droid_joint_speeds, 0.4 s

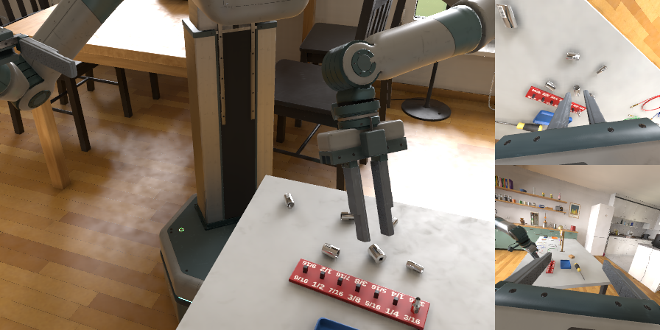R joints -13 40 51 120 -73 64 -39, 485 -493 1089, 84 54 -7, 55 -84 0, 128. L joints 78 13 -95 96 -133 81 -92, 682 -33 846, 50 -1 -86, 2 100 0, 31. Torso joints 690. Camera 1164 -425 1373, -78 29 -56, 35 94 -1

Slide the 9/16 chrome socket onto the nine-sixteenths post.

[0.00, 0.00, 0.00, 0.00, 0.00, 0.00, 0.00, 0.00, -0.06, -0.01, -0.04, -0.08, -0.05, -0.07, -0.01, 0.76, 0.000]
